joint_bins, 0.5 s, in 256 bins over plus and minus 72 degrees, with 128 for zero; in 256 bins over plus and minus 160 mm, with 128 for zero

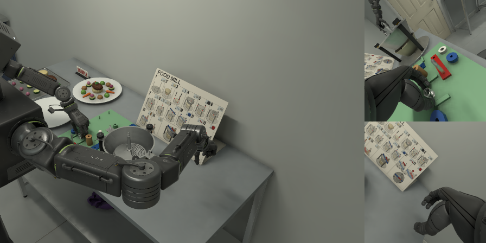R joints 115 78 -124 99 81 -44 20, 534 -418 212, 0 0 -100, 100 9 0, 40, tips 13 13 104, 20 65 105, 5 66 105, -8 34 55, -18 33 50. L joints 76 59 -112 101 114 -34 -66, 425 200 29, 0 0 -100, -9 100 0, 28, tips 13 -19 105, 20 -59 106, 5 -59 106, -8 -34 55, -18 -33 50. Torso joints 841. Base. Camera -224 -929 1063, 62 50 -60, 66 -75 5

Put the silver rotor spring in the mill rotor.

128 128 128 128 128 128 128 127 128 128 128 128 128 128 128 128 128 128 128 128 128 128 128 128 128 128 128 128 128 128 31 128 124 128 128 134 128 128 134 128 128 128 128 128 128 128 128 128 128 128
